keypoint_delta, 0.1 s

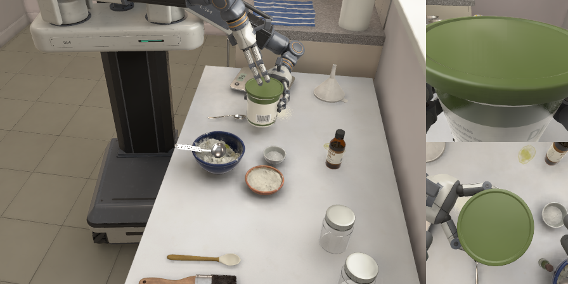R 137 630 1112, 45 89 0, -1 0 -100, 126, tips 0 -75 146, 12 74 147, -12 74 147. L 157 762 1122, -47 26 -84, -87 -1 48, 95, tips 0 57 146, 12 -55 147, -12 -54 147. Camera 872, -1 64 77, 100 1 0

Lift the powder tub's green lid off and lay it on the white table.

R509527503 L500500500513500493487499507t500486501i500512501m500511501
